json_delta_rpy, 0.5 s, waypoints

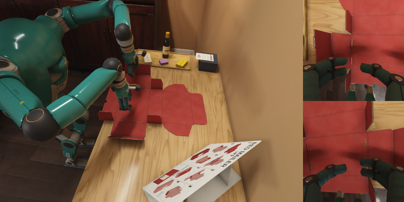R 522 -129 875, 18 12 -98, 0 -99 -12, 26, tips 0 -22 130, 12 20 131, -12 22 131. L 523 53 924, 14 12 -98, -1 -99 -12, 25, tips 0 22 129, 12 -20 131, -12 -21 130. Base. Camera 660 -677 1499, -4 68 -73, 100 8 3

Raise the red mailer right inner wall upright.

{"right": {"position": {"x": 8.4, "y": -99.6, "z": 40.0}, "rotation": {"roll": 9.8, "pitch": 4.7, "yaw": 1.1}, "thumb": {"thumb_x": 0.0, "thumb_y": 0.1, "thumb_z": 0.0}, "index": {"index_x": 0.0, "index_y": 0.3, "index_z": -0.1}, "middle": {"middle_x": 0.0, "middle_y": -1.0, "middle_z": -1.0}}, "left": {"position": {"x": -4.9, "y": -60.6, "z": -50.0}, "rotation": {"roll": -9.9, "pitch": -4.7, "yaw": -0.1}, "thumb": {"thumb_x": 0.0, "thumb_y": 0.8, "thumb_z": 1.1}, "index": {"index_x": 0.0, "index_y": 0.1, "index_z": -0.1}, "middle": {"middle_x": 0.0, "middle_y": -0.6, "middle_z": -0.1}}, "base": {"forward": 0.6, "left": -0.5, "turn_left": 0.0}}
